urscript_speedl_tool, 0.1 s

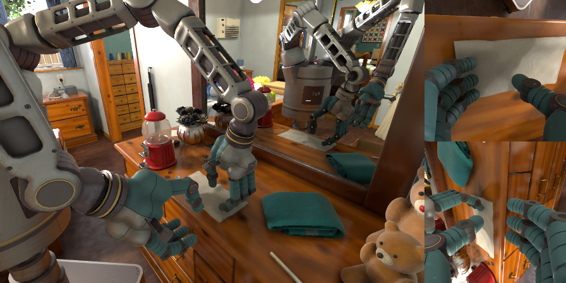R -69 441 465, 52 70 49, -53 71 -46, 45, tips 0 -38 232, 37 35 235, 0 35 235, -37 35 235. L 30 504 667, -19 95 23, -63 -30 71, 66, tips 0 48 232, 37 -46 234, 0 -46 235, -37 -46 235. Camera 562, 0 42 91, 100 1 0

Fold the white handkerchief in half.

speedl(in_tool([0.002, 0.003, -0.005, 0.00, 0.00, 0.00]), a=5) # right
rq_move(198) # right
set_thumb([0.000, 0.000, 0.000]) # right
set_index([0.000, 0.000, 0.000]) # right
set_middle([0.000, 0.000, 0.000]) # right
set_ring([0.000, 0.000, 0.000]) # right
speedl(in_tool([-0.001, 0.151, -0.073, 0.49, -0.03, 0.00]), a=5) # left
rq_move(172) # left
set_thumb([0.000, 0.000, 0.000]) # left
set_index([0.000, 0.006, -0.010]) # left
set_middle([0.000, 0.000, 0.000]) # left
set_ring([0.000, 0.000, 0.000]) # left
